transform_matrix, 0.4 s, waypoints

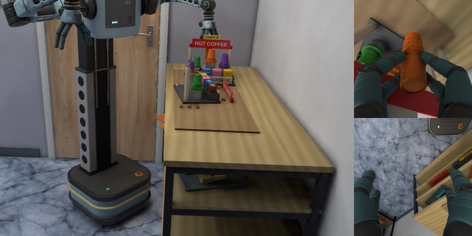R 318 -411 309, 0 0 -100, 0 100 0, 112, tips 19 -66 131, 19 66 131, -19 66 131, -19 -66 131. L 282 546 200, 17 -3 -98, 21 98 0, 21, tips 19 19 130, 19 -19 131, -19 -19 131, -19 20 131. Base. Camera 1597 -1224 619, -61 70 -39, 74 67 6
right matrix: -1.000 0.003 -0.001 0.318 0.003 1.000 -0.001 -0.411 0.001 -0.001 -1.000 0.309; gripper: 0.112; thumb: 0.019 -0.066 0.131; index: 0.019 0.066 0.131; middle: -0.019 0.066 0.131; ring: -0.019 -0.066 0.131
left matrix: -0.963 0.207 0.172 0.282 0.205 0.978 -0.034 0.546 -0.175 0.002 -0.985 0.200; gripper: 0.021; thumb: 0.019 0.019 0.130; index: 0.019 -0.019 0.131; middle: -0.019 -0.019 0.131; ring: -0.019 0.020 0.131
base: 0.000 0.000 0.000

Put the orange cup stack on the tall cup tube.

right matrix: -1.000 0.003 -0.001 0.318 0.003 1.000 0.000 -0.410 0.001 0.000 -1.000 0.309
left matrix: -0.963 0.208 0.170 0.281 0.204 0.978 -0.036 0.545 -0.174 0.000 -0.985 0.307; gripper: 0.006; thumb: 0.019 0.013 0.129; index: 0.019 -0.007 0.127; middle: -0.019 -0.006 0.126; ring: -0.019 0.006 0.127
